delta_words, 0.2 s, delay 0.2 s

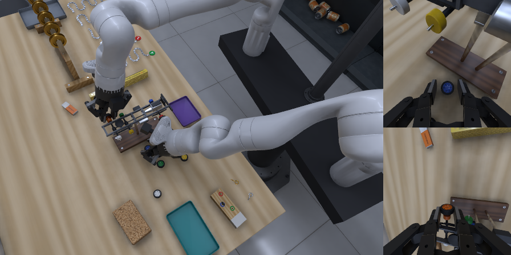R -204 698 416, -21 97 -12, 81 24 54, 25. L -83 798 357, -58 78 25, 39 0 92, 40. Camera 828, 6 88 48, 100 -7 0

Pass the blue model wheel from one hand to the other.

R right 3 near 4 tipaway 0 close 25 L down 3 tipaway 0 close 40
